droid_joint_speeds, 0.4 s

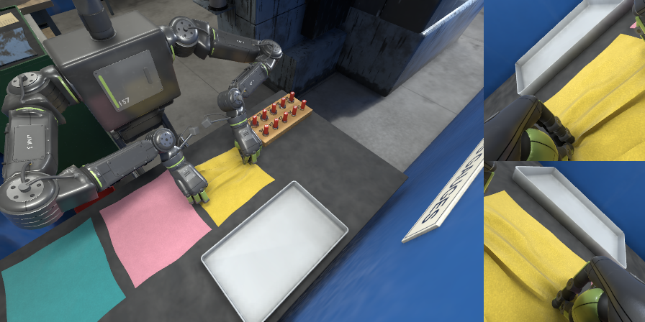R joints 89 21 -110 123 -140 82 -74, 399 -8 14, 1 1 -100, 99 11 1, 0, tips 11 49 122, 22 46 124, 4 68 124, -13 54 122, -27 56 110. L joints 50 60 -69 135 32 -77 68, 398 186 16, 2 -2 -100, -99 10 -2, 0, tips 13 -40 123, 20 -51 126, 4 -55 125, -13 -47 122, -27 -49 109. Torso joints 399. Base. Camera 754 -117 705, -44 35 -83, 64 77 -1

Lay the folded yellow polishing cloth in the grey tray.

[0.05, 0.01, 0.05, 0.03, 0.07, 0.02, -0.02, 1.00, 0.000, 0.000, 0.000, 0.000, 0.000, 0.000, 0.000, 0.000, 0.000, 0.000, -0.003, 0.000, 0.000, 0.000, 0.000, 0.05, 0.01, 0.04, 0.04, 0.09, -0.06, -0.01, 1.00, 0.002, -0.003, 0.000, 0.000, 0.000, 0.000, 0.000, 0.000, 0.000, 0.000, 0.000, 0.000, 0.000, 0.000, 0.000, 0.000, 0.000, 0.000, 0.000]
